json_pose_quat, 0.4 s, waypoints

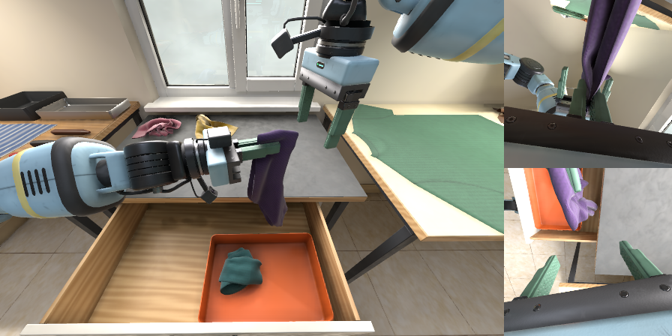R 534 -124 444, 0 1 -100, 96 28 0, 90. L 505 -37 422, 28 -96 -1, 96 28 -1, 7. Base. Head 0 43. Camera 241 0 609, 73 0 -68, 0 -100 0
{"right": {"position": [0.534, -0.124, 0.444], "rotation": [0.003, -0.600, -0.800, -0.002], "gripper": 0.090}, "left": {"position": [0.505, -0.037, 0.422], "rotation": [0.561, 0.423, 0.570, -0.425], "gripper": 0.007}, "base": [0.000, 0.000, 0.000], "head": [-0.001, 0.750]}

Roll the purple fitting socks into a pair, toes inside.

{"right": {"position": [0.538, -0.138, 0.445], "rotation": [0.002, -0.600, -0.800, -0.001]}, "left": {"rotation": [0.561, 0.423, 0.570, -0.426]}}
